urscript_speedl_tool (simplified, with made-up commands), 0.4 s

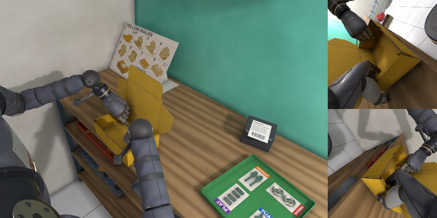R -50 647 573, 39 90 21, -72 16 67, 1, tips 16 31 123, 18 49 120, 6 47 64, -10 43 56, -22 41 51. L -151 653 757, 22 90 38, -73 -11 68, 37, tips 15 -11 124, 15 -83 125, 6 -44 74, -10 -41 66, -21 -39 60. Base. Camera 1501, 4 61 79, 100 -6 0

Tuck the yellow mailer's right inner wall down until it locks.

right: speedl(in_tool([-0.104, 0.006, 0.051, -0.01, 0.01, 0.05]), a=5)
right: rq_move(255)
right: set_thumb([-0.003, 0.002, 0.000])
right: set_index([-0.001, -0.004, -0.005])
right: set_middle([0.000, 0.000, 0.000])
right: set_ring([0.000, 0.000, -0.002])
right: set_little([-0.001, 0.001, -0.003])
left: speedl(in_tool([-0.115, 0.004, 0.057, 0.03, 0.00, 0.03]), a=5)
left: rq_move(156)
left: set_thumb([0.000, 0.000, 0.000])
left: set_index([0.000, 0.000, 0.000])
left: set_middle([0.000, 0.000, 0.000])
left: set_ring([0.000, 0.000, 0.000])
left: set_little([0.000, 0.000, -0.003])
set_base([0.000, 0.000, 0.000])
